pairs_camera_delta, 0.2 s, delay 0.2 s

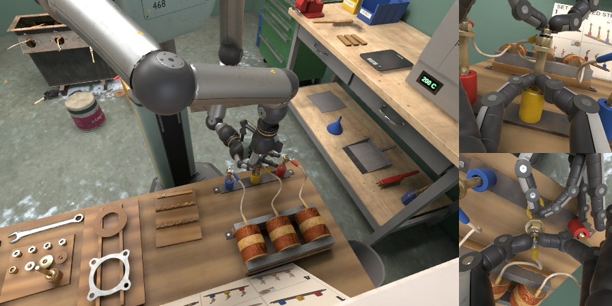R 99 29 813, -5 62 79, 64 -58 50, 4, tips 0 -12 129, 23 84 143, 0 9 131, -23 87 141. L 91 52 869, 43 57 -70, -90 24 -36, 0, tips 0 8 144, 23 -95 136, 0 -5 147, -23 -93 137. Base. Camera 762, 3 -64 -77

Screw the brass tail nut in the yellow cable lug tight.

R: position x=+0 y=+1 z=-1 rotation rx=+0.2 ry=+0.0 rz=-0.1 grip=-1 thumb thumb_x=+0 thumb_y=-1 thumb_z=+0 index index_x=+0 index_y=+0 index_z=+0 middle middle_x=+0 middle_y=+0 middle_z=+1 ring ring_x=+0 ring_y=-1 ring_z=+1 | L: position x=+3 y=+5 z=-5 rotation rx=+0.0 ry=-0.1 rz=+0.1 grip=+1 thumb thumb_x=+0 thumb_y=-4 thumb_z=-1 index index_x=+0 index_y=-2 index_z=-1 middle middle_x=+0 middle_y=+12 middle_z=-5 ring ring_x=+0 ring_y=+1 ring_z=+1 | base forward=+0 left=+0 turn_left=+0.0
